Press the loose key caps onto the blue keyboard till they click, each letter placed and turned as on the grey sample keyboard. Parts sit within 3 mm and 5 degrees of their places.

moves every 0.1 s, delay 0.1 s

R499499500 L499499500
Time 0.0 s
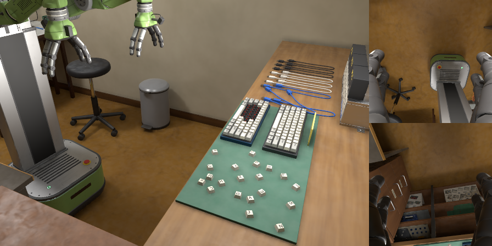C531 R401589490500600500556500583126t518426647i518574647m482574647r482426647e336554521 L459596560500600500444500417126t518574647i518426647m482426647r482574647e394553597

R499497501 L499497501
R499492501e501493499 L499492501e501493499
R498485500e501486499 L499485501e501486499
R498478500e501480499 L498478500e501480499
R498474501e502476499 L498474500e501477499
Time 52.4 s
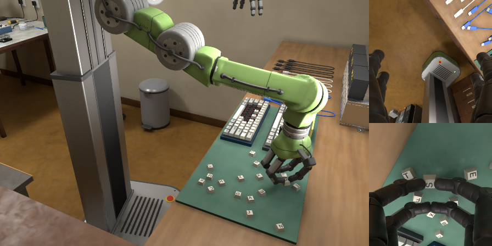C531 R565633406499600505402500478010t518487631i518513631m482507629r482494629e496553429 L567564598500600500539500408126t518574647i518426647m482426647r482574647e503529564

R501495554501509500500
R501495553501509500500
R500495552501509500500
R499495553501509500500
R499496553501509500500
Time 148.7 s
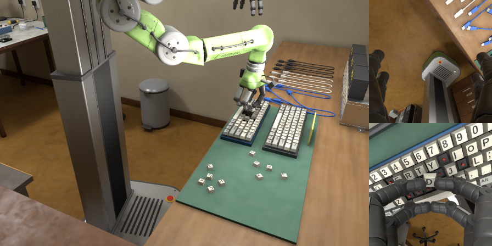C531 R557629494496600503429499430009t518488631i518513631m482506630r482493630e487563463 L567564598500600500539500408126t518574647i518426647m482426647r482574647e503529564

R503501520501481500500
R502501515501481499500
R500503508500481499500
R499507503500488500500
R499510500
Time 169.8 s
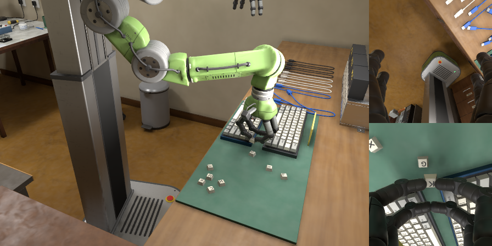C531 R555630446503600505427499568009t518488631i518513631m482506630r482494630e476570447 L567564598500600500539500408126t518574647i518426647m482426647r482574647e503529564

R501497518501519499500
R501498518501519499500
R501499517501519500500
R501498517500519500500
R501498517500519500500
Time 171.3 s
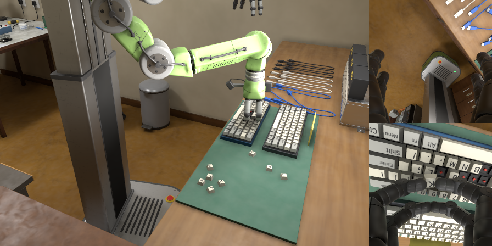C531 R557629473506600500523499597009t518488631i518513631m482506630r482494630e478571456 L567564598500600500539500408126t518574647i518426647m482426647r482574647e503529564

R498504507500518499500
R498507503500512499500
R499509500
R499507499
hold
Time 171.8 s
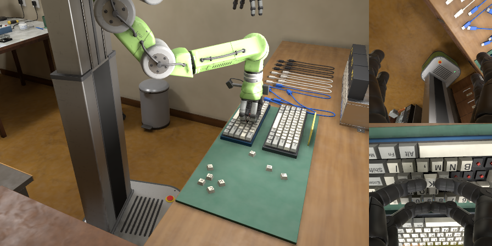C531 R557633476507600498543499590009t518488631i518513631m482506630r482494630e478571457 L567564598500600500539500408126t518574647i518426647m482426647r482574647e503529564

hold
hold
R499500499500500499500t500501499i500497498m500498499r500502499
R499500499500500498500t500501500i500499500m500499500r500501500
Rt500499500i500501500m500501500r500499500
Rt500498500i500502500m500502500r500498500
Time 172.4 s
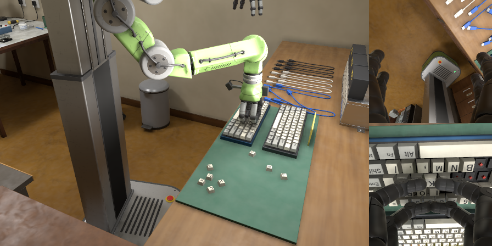C531 R557633476508600498542499591009t518488631i518513631m482506631r482493631e477571457 L567564598500600500539500408126t518574647i518426647m482426647r482574647e503529564

Rt500496500i500504500m500505500r500495500
Rm500508500r500493500
Ri500501500r500493500
Ri500499500
Rt500505500i500497500m500496500r500504500
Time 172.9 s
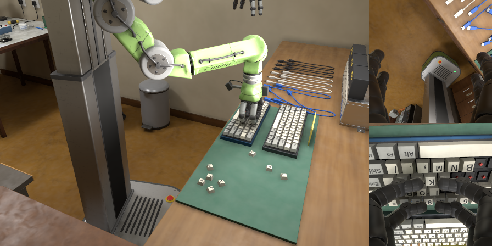C531 R557633476508600498542499591016t518484631i518516631m482514631r482486630e477571457 L567564598500600500539500408126t518574647i518426647m482426647r482574647e503529564

R498496499t500506500i500495500r500505500
R499493499i500495500
R501494499498500498500t500500499i500499499m500499499r500501499
R501496499497500496500t500502498i500496498m500496498r500504498
R500499500497500497500t500501500i500498500m500499500r500501500
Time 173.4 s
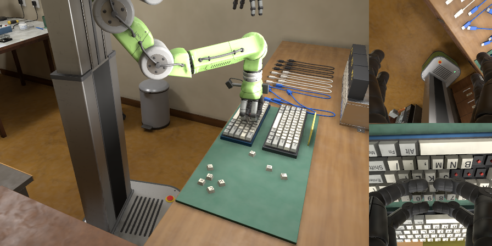C531 R557631476510599496542499591006t518489630i518512630m482510630r482490630e477571457 L567564598500600500539500408126t518574647i518426647m482426647r482574647e503529564

Rt500501499i500497499m500498499r500502499
R500501499t500502499i500495498m500495498r500504498
Rt500500501i500500501m500501501r500499501
R499502499
Ri500502502
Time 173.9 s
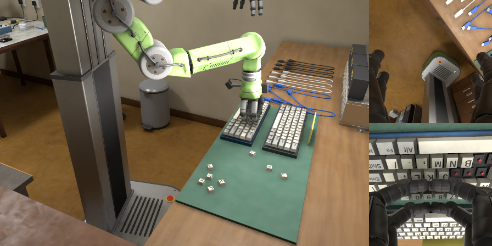C531 R558632476512599494543500591001t518491630i518508629m482507630r482492629e476572457 L567564598500600500539500408126t518574647i518426647m482426647r482574647e503529564

hold
hold
R498507499500500499500
R498513499
R498511499
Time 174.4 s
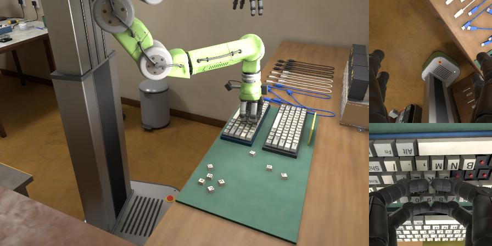C531 R558634476513599494543500591001t518491630i518509630m482509631r482491631e476572457 L567564598500600500539500408126t518574647i518426647m482426647r482574647e503529564

R498507499
R498498499
R498490499t500499503i500501503
R499489499500500499500
Ri500500501
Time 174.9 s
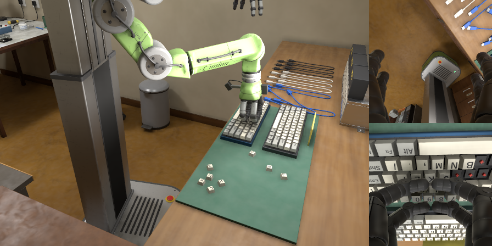C531 R558632476513599494543500591003t518491631i518510631m482509631r482491631e476572457 L567564598500600500539500408126t518574647i518426647m482426647r482574647e503529564

R497498499t500500499i500500499
Rt500500499
hold
hold
hold
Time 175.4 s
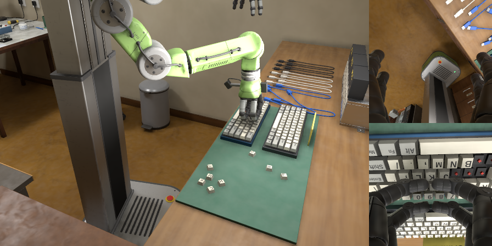C531 R557631476513599494543500591003t518491631i518509631m482509631r482491631e475572457 L567564598500600500539500408126t518574647i518426647m482426647r482574647e503529564

R500499499
R500499499
hold
hold
hold
R494497487500506500500t500494500i500506500m500506500r500494500
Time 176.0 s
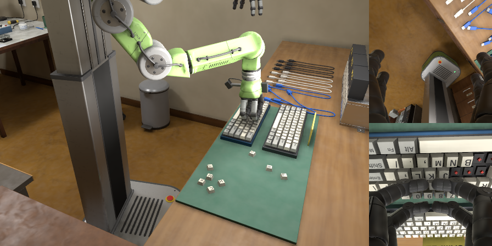C531 R558631476513599494543500591003t518491631i518510630m482509631r482491631e476572457 L567564598500600500539500408126t518574647i518426647m482426647r482574647e503529564

R489496474501512501500t500492500i500508500m500509500r500491500
R483497460501515501500
R479498451501515501500t500496500
R476501446501515502500i500502500
R477502445501515502500
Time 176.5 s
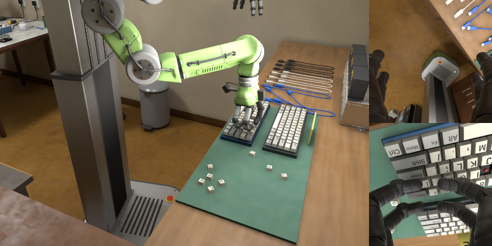C531 R551630458510599494561499579019t518483631i518517631m482518631r482482631e469573452 L567564598500600500539500408126t518574647i518426647m482426647r482574647e503529564

R477503445500515502500
R477504446500515501500
R477505446500515501500
R477506446500515501500
R477507446500514501500
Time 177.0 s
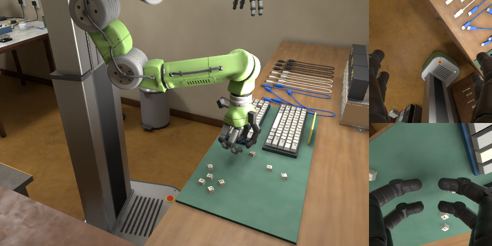C531 R539632430506600494580499560020t518482631i518518631m482518631r482482631e460575448 L567564598500600500539500408126t518574647i518426647m482426647r482574647e503529564

R476508446501514501500
R476509448501515501500
R479510451500515501500
R483510462500515501500
R488508474501514501500
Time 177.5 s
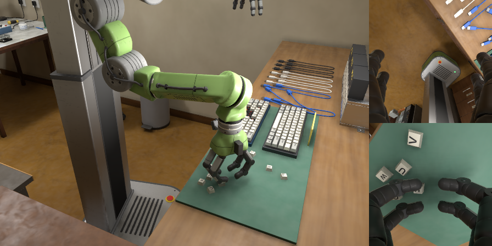C531 R528637404504600495593499537020t518482631i518518631m482518631r482482631e458575445 L567564598500600500539500408126t518574647i518426647m482426647r482574647e503529564

R493505487500509501500
hold
hold
hold
hold
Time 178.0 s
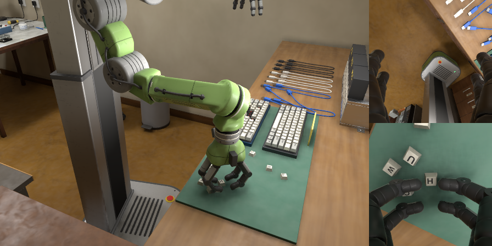C531 R525639399502600495596499527020t518482631i518518631m482518631r482482631e459575444 L567564598500600500539500408126t518574647i518426647m482426647r482574647e503529564

R500503499t500504500i500497500m500497500r500503500
R500505499t500506500i500495500m500495500r500505500
R500504500m500495500
Rt500504500i500495500m500495500r500505500
Rt500501500i500495500m500495500r500505500
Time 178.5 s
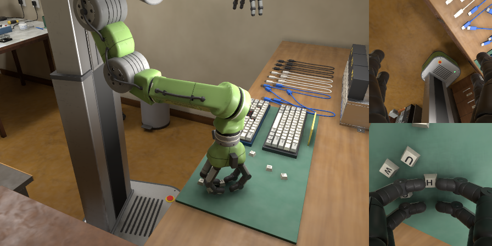C531 R526640399502600495596500527011t518487631i518514631m482514631r482486631e459576443 L567564598500600500539500408126t518574647i518426647m482426647r482574647e503529564

Rt500498500i500500499m500495500r500505500
Rm500495500r500505500
Rm500495500r500505500
Rt500501500m500498500r500503500
Rt500503499i500496499m500497498r500503498
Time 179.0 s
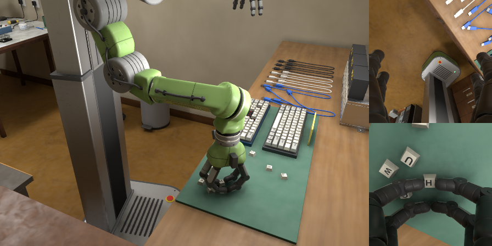C531 R526640399502600495596500527012t518485631i518513630m482507631r482493631e459576443 L567564598500600500539500408126t518574647i518426647m482426647r482574647e503529564

Rt500504498i500494498m500496497r500503497
Rt500501500i500499501m500497500r500503500
Rt500503499i500498499m500497499r500503499
Ri500497498m500496498r500504498
R499497500t500504498i500496498m500495497r500505497
R499494500
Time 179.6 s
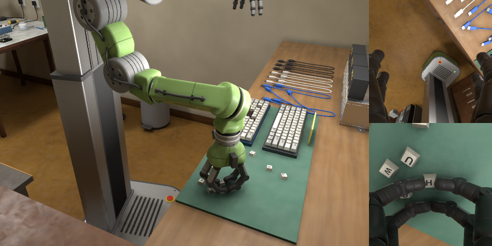C531 R526640399502600495596500527010t518487631i518513630m482506631r482494631e459576443 L567564598500600500539500408126t518574647i518426647m482426647r482574647e503529564

R499492500
R499492500
R499495499
hold
hold
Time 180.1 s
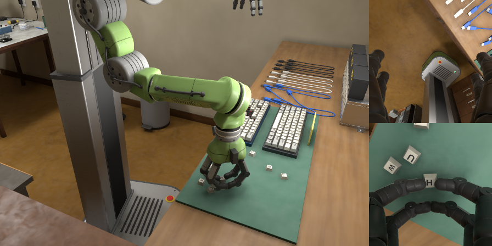C531 R526637399502600495596499527010t518487631i518513630m482506631r482494630e459575443 L567564598500600500539500408126t518574647i518426647m482426647r482574647e503529564

hold
R499499500
R499499501500499500500
R501497504500493500500
R504496507500485500500
R506495511500481500500
R508496514500480500500
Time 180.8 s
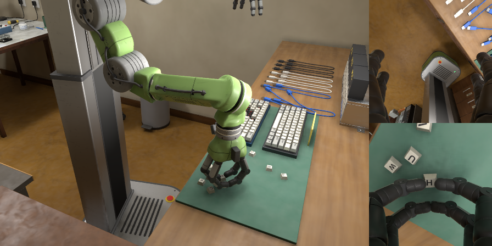C531 R526636401502600495593500537010t518487631i518513630m482506631r482494630e459575444 L567564598500600500539500408126t518574647i518426647m482426647r482574647e503529564

R508496516500480500500
R508496517501480499500
R507496517501481499500
R507497516500481500500
R507497516500480500500
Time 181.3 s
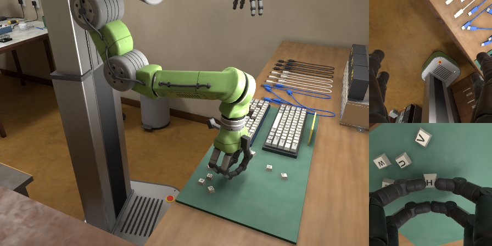C531 R531634409504600497574499567010t518487631i518513630m482506631r482494630e459575445 L567564598500600500539500408126t518574647i518426647m482426647r482574647e503529564

R507497517501480500500
R506497517501480499500
R506498517500481499500
R506497517500481499500
R506497517500480500500
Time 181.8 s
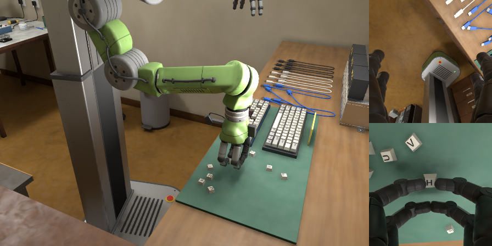C531 R535633418505600498546499589010t518487631i518513630m482506631r482494630e459574446 L567564598500600500539500408126t518574647i518426647m482426647r482574647e503529564

R506497517500480500500
R506498517501481500500
R505498517501481500500t500503499i500495497
R505498517501480499500
R505498518500480499500
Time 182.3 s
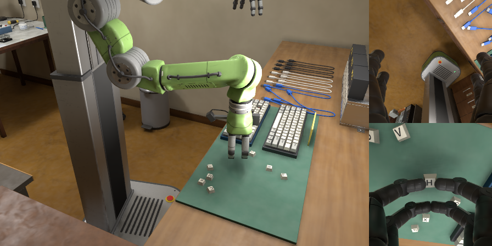C531 R538632427505600500512499599010t518487631i518513630m482506631r482494630e460574447 L567564598500600500539500408126t518574647i518426647m482426647r482574647e503529564

R505498518500481500500
R504497517500481500500
R504498517501480500500
R504498517501480500500
R504498517501481499500
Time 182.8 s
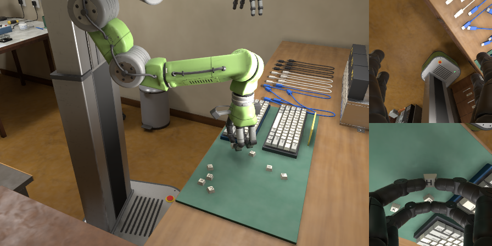C531 R541631437505600502476499597010t518487631i518513630m482506631r482494630e462573447 L567564598500600500539500408126t518574647i518426647m482426647r482574647e503529564

R504498517500481499500
R504498517500480500500
R504498517501480500500
R503498516501481500500
R502499516500481500500
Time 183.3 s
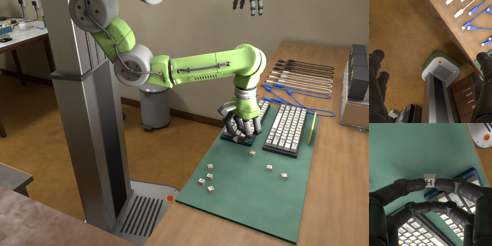C531 R544630446504600504444499583010t518487631i518513630m482506631r482494630e464572448 L567564598500600500539500408126t518574647i518426647m482426647r482574647e503529564

R502498516500480500500
R503498516501480499500
R503498516501480499500
R502499516500481500500
R502499516500481500500
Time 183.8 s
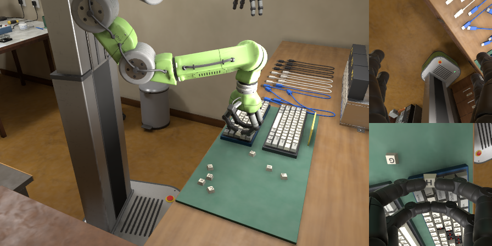C531 R546630455503600506418499558010t518487631i518513630m482506631r482494630e467572450 L567564598500600500539500408126t518574647i518426647m482426647r482574647e503529564

R502498515501481500500
R502499515501480500500
R502499515500480500500
R502498515500480500500
R502498515500481500500
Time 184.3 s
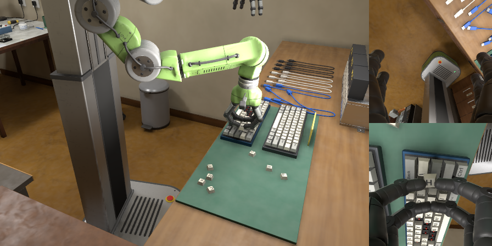C531 R547629463500600506403498526010t518487631i518513630m482506631r482494630e470570451 L567564598500600500539500408126t518574647i518426647m482426647r482574647e503529564

R502499515501481499500
R502499514501481499500
R502499513500480500500
R502499513500480500500
R502499514500480500500
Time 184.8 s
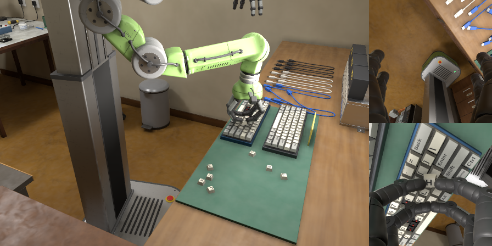C531 R549629471498600506400499490010t518487631i518513630m482506631r482494630e474569454 L567564598500600500539500408126t518574647i518426647m482426647r482574647e503529564

R502499514500481500500
R502499513500481500500
R502500513501481500500
R502499513501480500500
R502500512500480500500
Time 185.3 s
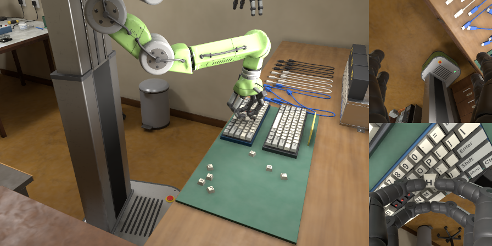C531 R550629478496600505410498456010t518487631i518513630m482506631r482494630e478567456 L567564598500600500539500408126t518574647i518426647m482426647r482574647e503529564

R502499512500481499500
R502500513501481499500
R502500512501481500500
R503501511500480500500
R503501510500480500500
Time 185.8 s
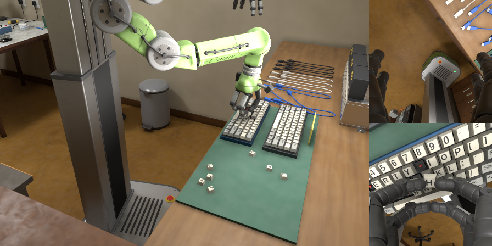C531 R552629485494600504431499428010t518487631i518513630m482506631r482494630e482565459 L567564598500600500539500408126t518574647i518426647m482426647r482574647e503529564

R501502507500480500500
R500503504500482500500
R499506501500489499500
R499509500
R498508499
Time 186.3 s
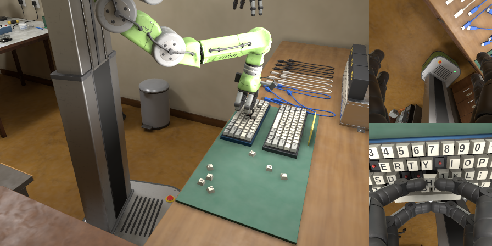C531 R553631489493600501457498410010t518487631i518513630m482506631r482494630e484564462 L567564598500600500539500408126t518574647i518426647m482426647r482574647e503529564

hold
hold
R499499499
hold
hold
R498499499
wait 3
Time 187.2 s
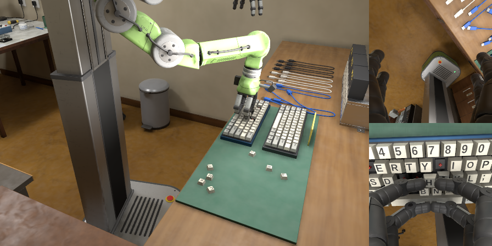C531 R553633489494600501457498410010t518487631i518513630m482506631r482494630e484564462 L567564598500600500539500408126t518574647i518426647m482426647r482574647e503529564

R499500499502499500500t500502499i500498499m500497499r500503499
R499500499504499500500t500501500i500499500m500499500r500501500
Rt500499500i500501500m500501500r500499500
Rt500498500i500502500m500502500r500498500
R499499499501500500500t500497500i500503500m500503499r500497499
Rt500496500i500504500m500507500r500493500
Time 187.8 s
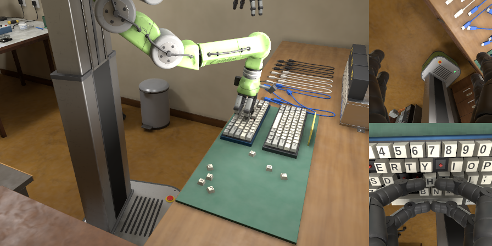C531 R553633489494600505458501409011t518487631i518514630m482507631r482493631e484565461 L567564598500600500539500408126t518574647i518426647m482426647r482574647e503529564

Rt500499500i500502500m500507500r500493500
Rt500500499i500500501m500506500
Rt500506499i500497500m500497500r500503500
R498496499t500507500i500495500
R498493499500500501500i500495500
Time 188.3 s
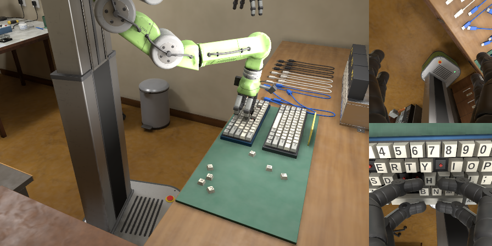C531 R553633489494600505458502409015t518485631i518516631m482514631r482486631e484565461 L567564598500600500539500408126t518574647i518426647m482426647r482574647e503529564

R498494500500500504500i500495500
R498496501500500506500t500501498i500497498m500496498r500504498
Rt500500499i500498500m500499500r500501500
R498500499501500502500
R498501499m500501501r500499501
